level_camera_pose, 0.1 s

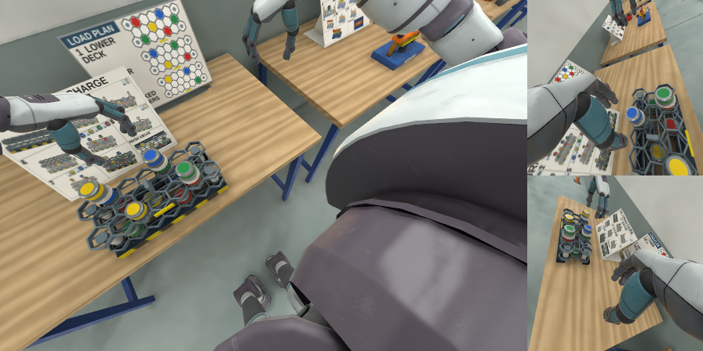R 22 326 540, 0 100 1, -100 0 -7, 67, tips 22 14 153, 34 101 155, 9 102 155. L -369 373 266, -1 100 1, -42 1 -91, 76, tips 21 -10 153, 34 -106 155, 9 -106 154. Base. Head -38 64. Camera 651, 0 90 43, 100 0 0
R505581385500600501400500493067t500500500i500500500m500500500 L408593316499600501458501409076t500500500i500500500m500500500 B500500500 E500500

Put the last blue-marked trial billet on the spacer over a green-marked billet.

R505581385501600501400501493067 L397588310499600500459500409080t500503500i500498500m500499500
